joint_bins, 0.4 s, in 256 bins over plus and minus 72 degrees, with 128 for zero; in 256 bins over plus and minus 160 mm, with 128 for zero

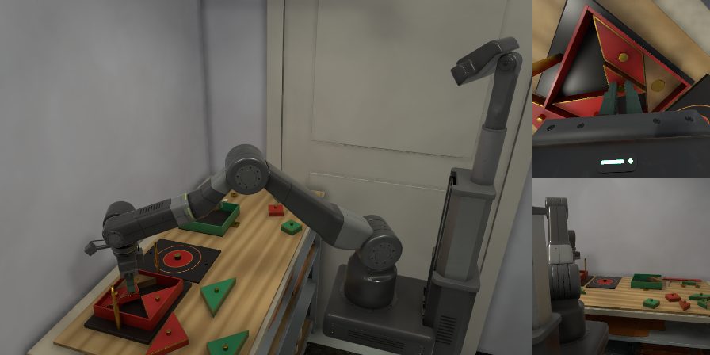R joints -27 62 45 0 73 -13, 704 255 76, 1 0 -100, 65 -76 0, 11. Torso joints 447. Base. Camera 19 1073 896, 29 -85 -43, -95 -32 0

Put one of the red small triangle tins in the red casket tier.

128 129 128 128 127 128 0 128 128 128 128
